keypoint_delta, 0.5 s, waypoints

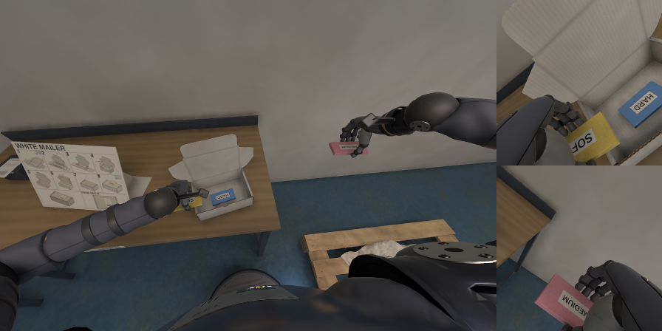R 330 384 384, 1 100 0, -10 0 100, 49, tips 15 13 125, 21 79 125, 4 77 126, -13 76 122, -27 75 109. L -227 578 289, 0 100 0, 23 0 -97, 49, tips 15 -12 125, 21 -76 126, 4 -76 125, -12 -76 121, -28 -73 109. Base. Head -12 52. Camera 1510, 0 78 62, 100 0 0

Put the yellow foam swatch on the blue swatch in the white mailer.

R368604497508500505489501492t499501500i500500500m500499500r500500499l500500500 L601519568505500506496500495t501498500i500500500m500500500r500500500l500500500 B500500500
